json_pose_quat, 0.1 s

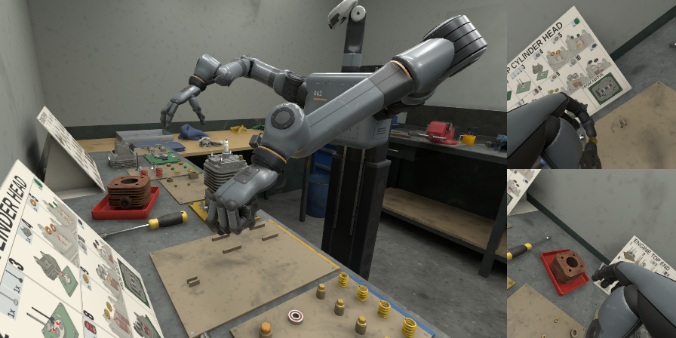R 526 -330 232, -3 0 -100, 99 -10 -3, 96, tips 17 -21 118, 30 113 120, 6 114 121, -19 114 117. L 706 214 111, 0 0 -100, -100 3 0, 0, tips 17 -34 107, 25 -55 109, 6 -45 64, -13 -42 57. Base. Camera 977 583 379, -62 -73 -29, -77 64 4
{"right": {"position": [0.526, -0.330, 0.232], "rotation": [0.010, -0.742, -0.670, 0.008], "gripper": 0.096, "thumb": [0.017, -0.021, 0.118], "index": [0.030, 0.113, 0.120], "middle": [0.006, 0.114, 0.121], "ring": [-0.019, 0.114, 0.117]}, "left": {"position": [0.706, 0.214, 0.111], "rotation": [0.000, -0.697, 0.717, -0.003], "gripper": 0.000, "thumb": [0.017, -0.034, 0.107], "index": [0.025, -0.055, 0.109], "middle": [0.006, -0.045, 0.064], "ring": [-0.013, -0.042, 0.057]}, "base": [0.000, 0.000, 0.000]}

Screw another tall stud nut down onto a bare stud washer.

{"right": {"thumb": [0.017, -0.020, 0.118], "middle": [0.006, 0.115, 0.121], "ring": [-0.018, 0.114, 0.117]}, "left": {"position": [0.691, 0.190, 0.162], "rotation": [-0.004, -0.678, 0.735, -0.003], "thumb": [0.018, -0.038, 0.105], "index": [0.025, -0.050, 0.107], "middle": [0.006, -0.045, 0.063], "ring": [-0.013, -0.043, 0.056]}}
